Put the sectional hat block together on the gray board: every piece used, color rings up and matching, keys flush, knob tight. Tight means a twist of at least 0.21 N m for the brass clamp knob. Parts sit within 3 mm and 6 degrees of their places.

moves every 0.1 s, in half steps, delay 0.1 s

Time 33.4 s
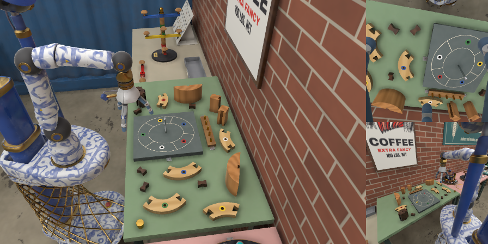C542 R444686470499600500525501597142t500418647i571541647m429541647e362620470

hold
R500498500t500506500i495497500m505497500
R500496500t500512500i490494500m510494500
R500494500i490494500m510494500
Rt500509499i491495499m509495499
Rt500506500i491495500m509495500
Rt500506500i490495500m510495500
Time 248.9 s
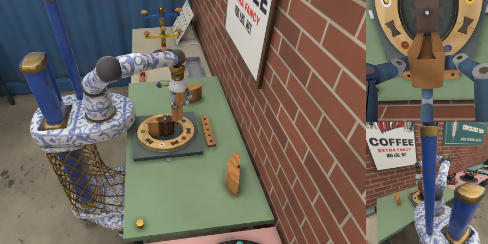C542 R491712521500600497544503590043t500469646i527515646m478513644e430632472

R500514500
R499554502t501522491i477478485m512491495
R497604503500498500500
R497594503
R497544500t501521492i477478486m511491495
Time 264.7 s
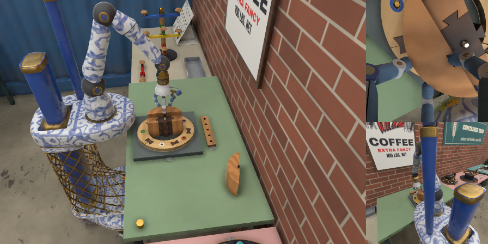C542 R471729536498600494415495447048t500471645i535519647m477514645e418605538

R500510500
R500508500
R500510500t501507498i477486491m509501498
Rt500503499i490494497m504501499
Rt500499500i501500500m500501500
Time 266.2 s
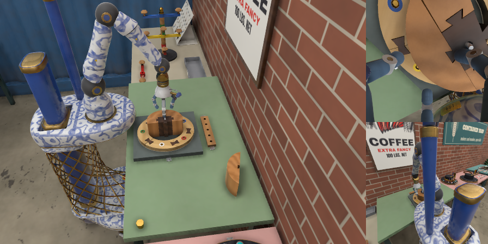C542 R471731536498600494415495447075t500456646i543525647m462522646e420606540

R498464499
R500468500
R500480500m499500500
hold
hold
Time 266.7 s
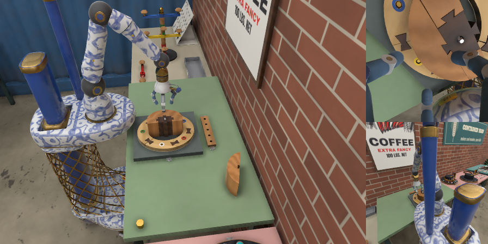C542 R471724536498600494415495447074t500455646i539523647m462522646e414604537

hold
B496500500
B488500499
B481500499
B483500500
B492498500
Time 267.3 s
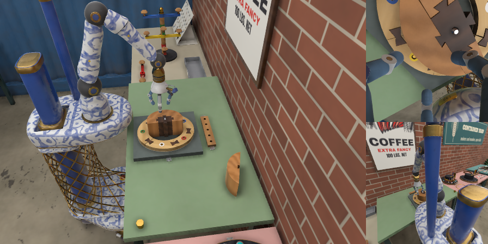C542 R466724535498600494415495448074t500455646i539523647m461522646e410604536

B499492500
B502484500
B501474500
B500465500
B499457500
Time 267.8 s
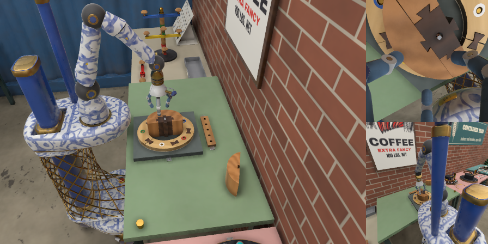C542 R466724527498600494415495448074t500455646i539523647m461522646e409604530

B500452500
B500448500
B500445501
B500443501
B500442501
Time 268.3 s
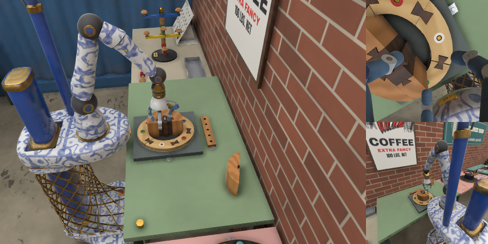C542 R470724497498600494415495447074t500455646i539523647m461522646e413604498

B500445500
B500449500
B500454500
B500460500
B500468500
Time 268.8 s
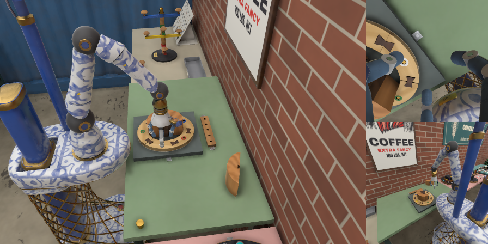C542 R473724471498600494415495447074t500455646i539523647m461522646e416604472

B500477500
B500486500
hold
hold
hold
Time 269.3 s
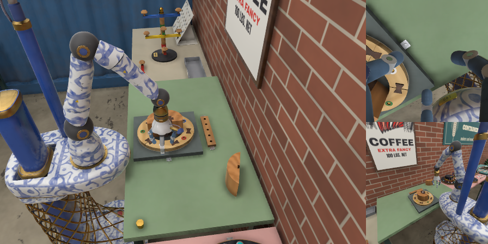C542 R474724464498600494415495447074t500455646i539523647m461522646e417604465

hold
hold
hold
R517500495500492500500t500499500i501500500m499501500
R536500490500484500500t500497500i502501500m497502500
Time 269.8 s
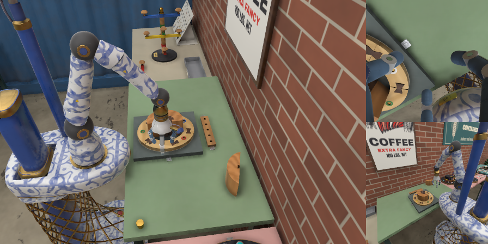C542 R475724464498600494416495446074t500455646i539523647m461522646e418604465

R557502487501474498500
R571502482503466500500i502501500
R587502478503458500500
R600502475503454500500
R607502473501450498500
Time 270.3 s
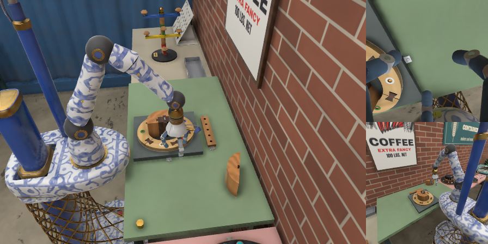C542 R495724459499600495438496421079t500453646i541524647m459524646e433611466

R607502473501450498500
R608502474503450500500
R608502474503450500500
R609502472503450497500
R609502472503448497500
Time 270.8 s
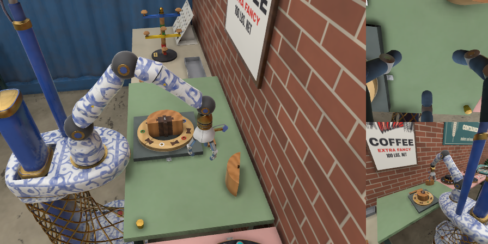C542 R521725453499600497476497403079t500453646i541524647m459524646e449621463

R607502473503450500500
R600506475503452500500
R580518480501456498500
R558530485501460498500
R533534493500468500500
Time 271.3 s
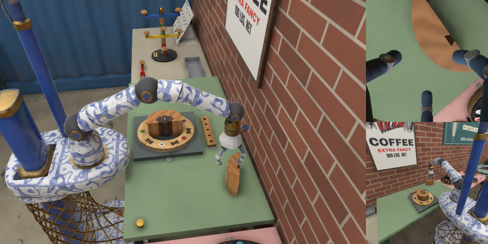C542 R547729446499600500523500403079t500453646i541524647m459524646e469646454

R515532497500478500500
R503518500
R500506500
hold
hold
R500514500
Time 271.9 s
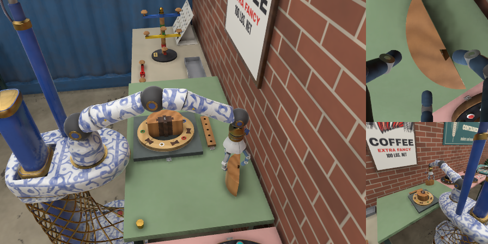C542 R549734446499600500532500405079t500453646i541524647m459524646e471651453

R500530500501500498500
R502534501
R500526500t500503500i498499500m502499500
R500514500t500508500i493496500m507496500
R500506500t500512500i490494500m510494500
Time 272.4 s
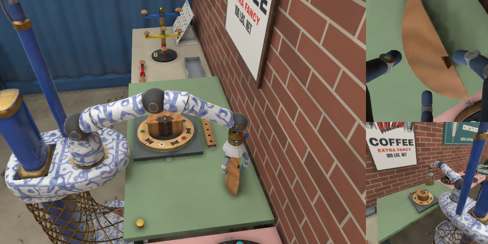C542 R549740446499600500532500405078t500454646i541523647m459523646e472653453

Rt500512500i490494500m510494500
Rt500507500
Rt500504499i493496498m506497499
Rt500510496i486491494m513493495
Rt500515494i480488491m519490492
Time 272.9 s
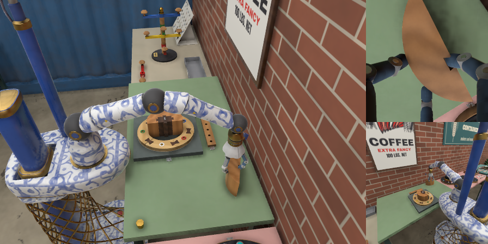C542 R549741446499600500532500405056t500464646i531518646m469517646e472653453

R500496500i481488492m518491493
R500488500t500513496m516495495
R500478500500498500500i481487492m513500497
R500462500498488499500t500511497i481486493m513501497
R495446503498478499500i482486493m513501497
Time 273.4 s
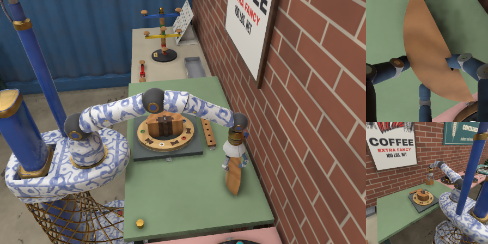C542 R549737446499600500535500406050t500468645i532519646m473512644e471652453

R475440518500466500500
R454446535500458500500i481485492m513500497
R437454550501454498500
R425460558501452498500
R420462559500450500500m512501497
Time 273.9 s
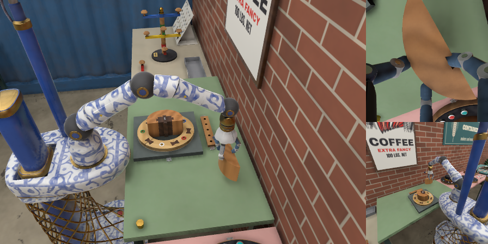C542 R539725454500600500564500423050t500468645i533519646m474513645e463637455

R420462561500450500500
R420464561500450500500
R420464561500450500500i480485492m512502497
R420464561502452501500
R421464560502452501500
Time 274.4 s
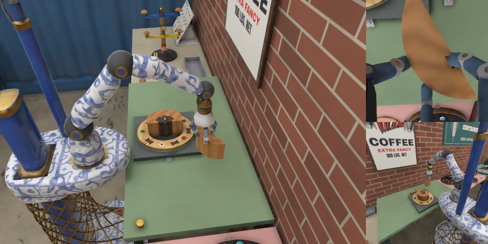C542 R515715472502600501593499464050t500468645i534518646m475514645e443616459

R421464560502450501500
R420464561502450501500
R420462561502450501500
R420464561502450501500
R422464563502452501500t501509497m510502497
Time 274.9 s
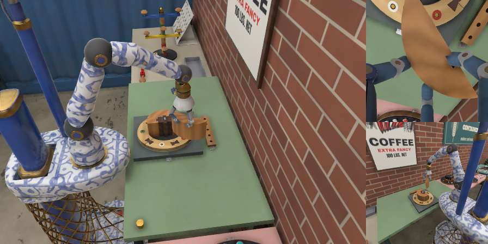C542 R494706488501600502599499510050t500468645i535518646m476515645e426607460

R423464561500452503500
R425466558500452503500
R432472553502456501500
R453500536502462501500
R477526520502466501500t501508497i478486491m509502497
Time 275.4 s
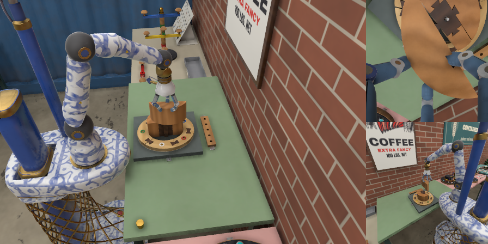C542 R476701502500600502587499550050t500468645i535518646m476515645e414603461

R494532508502476501500
R499526502502488501500
R498514499502494501500
hold
hold
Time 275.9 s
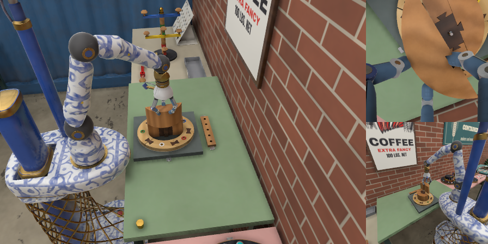C542 R475707503499600503580499560050t500468645i534518646m475515644e417604462

R500496500t501508497m509503498
hold
hold
R497502497503510500500
R495508496504516498500
R498508496504512498500
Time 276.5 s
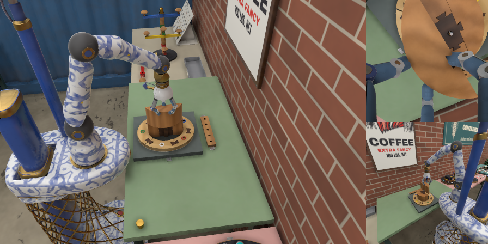C542 R475707503499600504582499557050t500468645i534518646m475515645e417604462

R498504499
hold
Rt501508498m510504498
hold
hold
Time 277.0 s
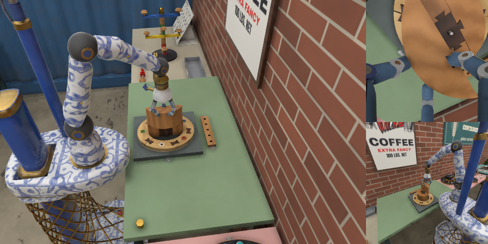C542 R475709503500600505584498554051t500469645i534518646m475516645e416603462

R500498500
hold
R500498500500500497500
R500500500
R500502500
R500504500
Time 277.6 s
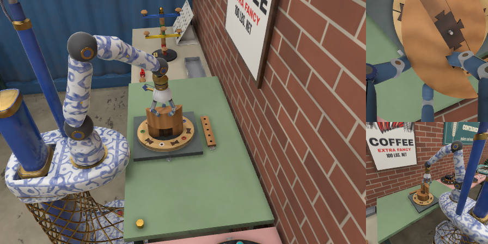C542 R475709503501600504584497554051t500469645i535518646m475516645e416603462

R500506500
R498508499
R500510500
R500496500
hold
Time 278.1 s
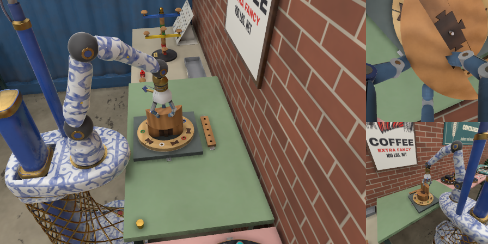C542 R474710503501600505584496554051t500468645i535518646m476516645e416603462

hold
R500498500t501507498i477487491
hold
hold
R500494500
R500490500
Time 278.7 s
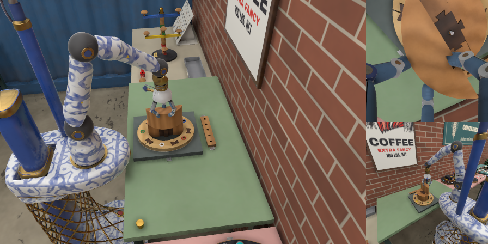C542 R475710503501600504584497554051t500469645i534519646m475516645e416603462

hold
hold
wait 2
R500496500497500500500
R500496500494500501500
R500498500
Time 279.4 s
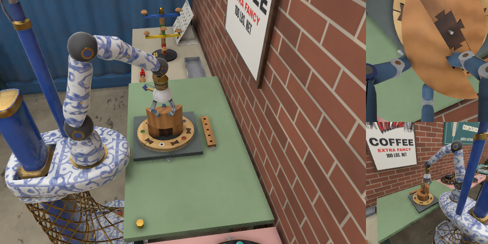C542 R475709503501600504584497554051t500469645i534519646m475516645e416603462

R498500499
R498504499
R500506500
R500508500
R498508499
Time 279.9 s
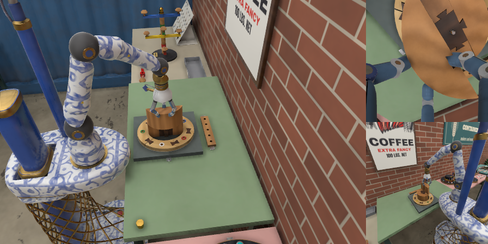C542 R475710503501600502584498554051t500469645i534519646m475516645e417604462

R498512499
R500554503
R502604504500502500500
R500592503
R499544502
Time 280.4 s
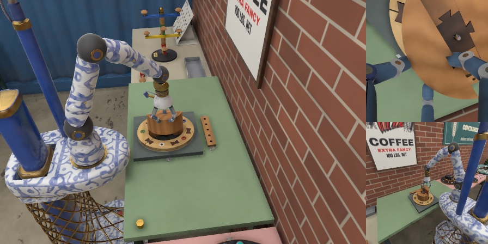C542 R475726503500600501585499553051t500469645i534519646m475516645e428608466

R497512500
R499508502
R500508500
R500510500t501505499i482489494m506500499
Rt500502500i494496499m503501500
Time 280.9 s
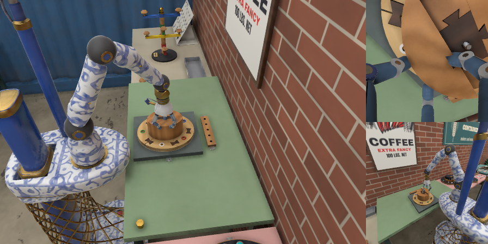C542 R475730503501600501585499553051t500469645i534519646m475516645e429609467

R500500500t500499500i501500500m500501500
Rt500499500i501501500m499501500
Rt500498500i501501500m498502500
Rt500497500i502501500m497502500
Rt500492500i504503500m491505500
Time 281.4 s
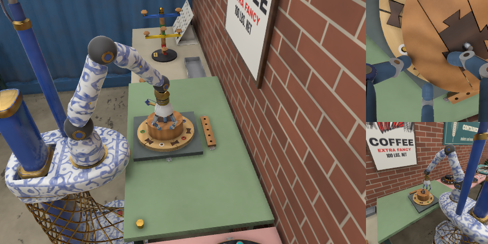C542 R475731503501600502585498553055t500466645i536519646m473517646e430609467

Rt500492501i503502500m491504501
Ri500501500
Rt500497501m496501501
hold
hold
R500484500
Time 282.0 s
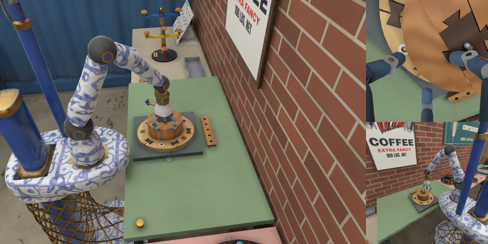C542 R475731503501600502585498553069t500458647i538521646m464521647e430609467

R500466500
R500450497500496500500
R500446490500492500500t500503500i498499500m503499500
R503470458500488500500t500508500i493496500m507496500
R506502425499486502500t500512500i490494500m510494500
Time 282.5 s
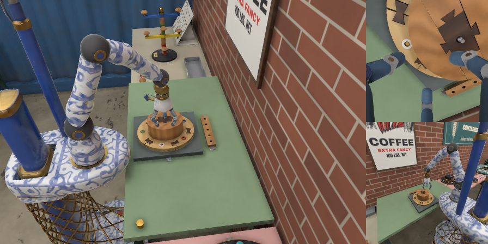C542 R475721502501600502582498557067t500459647i537521646m465521647e422606463

R508522407499486502500t500505500i490495500m504497500
R509532399500488500500t500505500i496498500m505497500
R503534397498488499500t500501500m501500500
R497532398497486500500t500506499i496498499m507496498
R493528397497486500500t500502500i498499500m501499500
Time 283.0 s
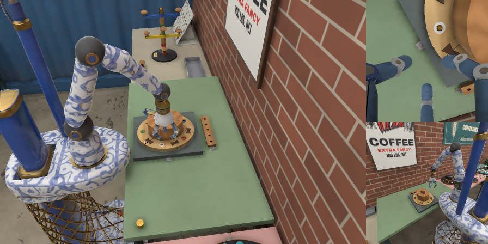C542 R476728476500600502575498566048t500469647i528516646m473516647e423605455

R487526398499486502500t500505498i494497498m506496498
R479522398497486500500t500499501i500500501m499501501
R473520399498486499500
R469518398498486499500t500498501m497502501
R469516398497488500500
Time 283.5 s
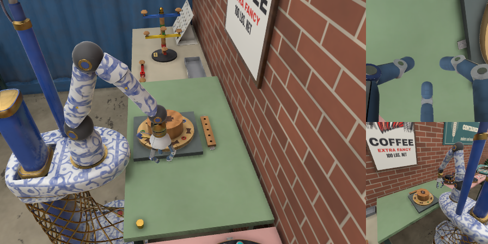C542 R471734449500600502565498576043t500470647i526515647m475515647e422605446

R468516400497488500500
R466516401499486502500
R465516400499486502500
R468516400497486500500
R468516400497486500500
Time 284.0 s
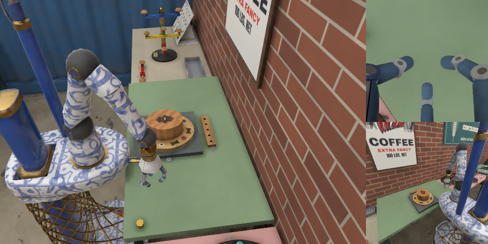C542 R462739422499600502556498583044t500470647i526515647m474515647e421607435

R466516398497486500500
R466516401497486500500
R468518405497488500500
R476526422497488500500
R482536442497488500500
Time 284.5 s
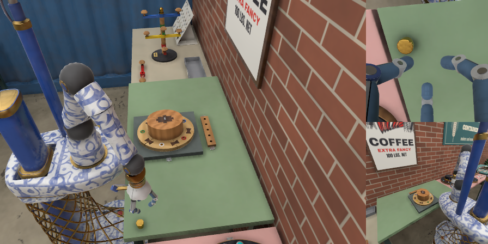C542 R454743399499600502546499589044t500470647i526515647m474515647e420610423

R489538468497492500500
R496534486497494500500
R498520499
hold
hold
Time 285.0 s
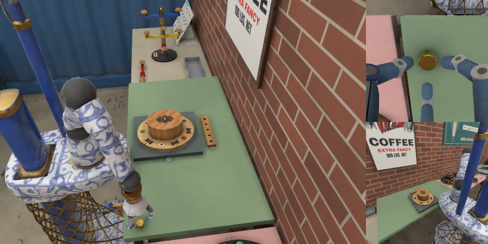C542 R451751390499600500539500592044t500470647i526515647m474515647e423616414

hold
R502518501
R500534503
R502538501
R500530500t500503500i497498500m502498500
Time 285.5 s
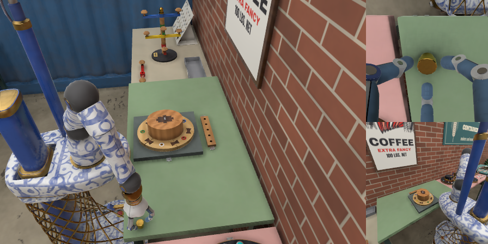C542 R451756391499600500539500592044t500470647i526515647m474515647e427619411

R500518500t500509500i492495500m507496500
R500506500t500512500i489494500m510494500
Rt500512500i489494500m511494500
Rt500501499i498499499m503498499
Rt500508495i488493493m511494494
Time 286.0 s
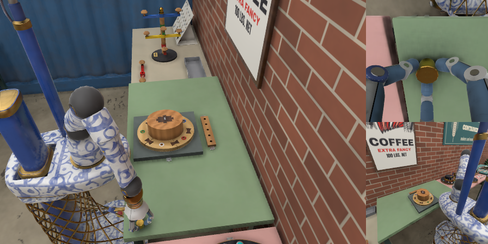C542 R451759391499600500539500592028t500479648i519511648m480511647e428621410

Rt500517489i477486484m522487485
hold
R500498500t500516493i480488488m519489489
R500492500
R500484500500498500500
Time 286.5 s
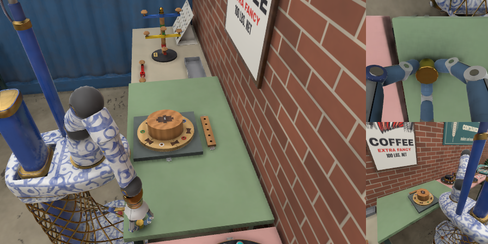C542 R451759391499600500539500592025t500480646i518510646m482510646e428621410

R500468500500490500500
R502454504500478500500
R507452529502466501500t500517491i479487487m520489488
R515456558502458501500t500519490i477485485m523487486
R523466583500454500500t500522488i474484482m525486483
